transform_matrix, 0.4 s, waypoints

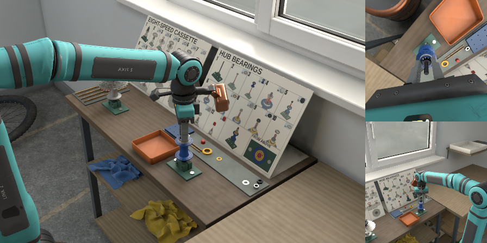R 562 -35 136, 0 0 -100, 46 89 0, 26. Camera -57 -912 873, 48 69 -54, 82 -58 0
matrix: -0.889 0.457 -0.001 0.562 0.457 0.889 -0.002 -0.035 0.000 -0.002 -1.000 0.136; gripper: 0.026

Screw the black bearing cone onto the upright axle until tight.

matrix: -0.891 0.454 -0.001 0.562 0.454 0.891 -0.001 -0.035 0.001 -0.002 -1.000 0.136; gripper: 0.000
